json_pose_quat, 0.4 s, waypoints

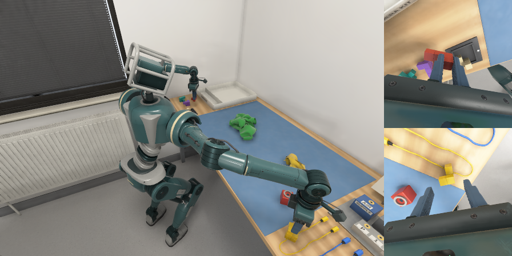R 20 -770 107, -1 -1 -100, -98 -20 1, 61. L 528 145 107, 1 1 -100, -90 -44 -1, 17. Base. Camera -459 -746 777, 59 56 -59, 66 -75 -5
{"right": {"position": [0.020, -0.770, 0.107], "rotation": [0.005, 0.775, -0.632, -0.001], "gripper": 0.061}, "left": {"position": [0.528, 0.145, 0.107], "rotation": [0.006, -0.848, 0.530, 0.000], "gripper": 0.017}, "base": [0.000, 0.000, 0.000]}

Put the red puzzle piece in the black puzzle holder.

{"right": {"position": [0.020, -0.769, 0.107]}, "left": {"position": [0.461, 0.131, 0.102], "rotation": [0.000, -0.631, 0.776, 0.002], "gripper": 0.000}}
